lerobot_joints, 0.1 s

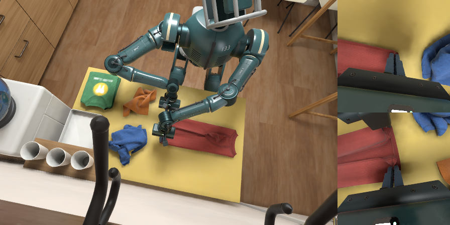R joints 80 48 -99 135 -140 83 93, 410 -150 779, 55 0 -83, -1 -100 -1, 5. L joints 91 -21 -108 44 89 -71 -114, 541 -153 778, 28 0 -96, -2 -100 0, 3. Torso joints 261. Base. Camera 735 -144 1796, -33 0 -94, -17 98 6
{"right_j1.pos": 79.9, "right_j2.pos": 48.0, "right_j3.pos": -99.1, "right_j4.pos": 134.8, "right_j5.pos": -140.2, "right_j6.pos": 83.3, "right_j7.pos": 92.9, "right_grip.pos": 5, "left_j1.pos": 91.0, "left_j2.pos": -20.7, "left_j3.pos": -107.9, "left_j4.pos": 43.9, "left_j5.pos": 88.9, "left_j6.pos": -71.2, "left_j7.pos": -113.8, "left_grip.pos": 3, "t1.pos": 260.8, "forward.pos": 0.0, "left.pos": 0.0, "turn_left.pos": 0.0}

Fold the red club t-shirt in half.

{"right_j1.pos": 79.8, "right_j2.pos": 47.4, "right_j3.pos": -99.0, "right_j4.pos": 134.3, "right_j5.pos": -139.7, "right_j6.pos": 83.5, "right_j7.pos": 92.9, "right_grip.pos": 6, "left_j1.pos": 91.0, "left_j2.pos": -20.0, "left_j3.pos": -108.0, "left_j4.pos": 44.9, "left_j5.pos": 88.7, "left_j6.pos": -71.0, "left_j7.pos": -113.5, "left_grip.pos": 2, "t1.pos": 260.5, "forward.pos": -0.1, "left.pos": -0.2, "turn_left.pos": 0.0}
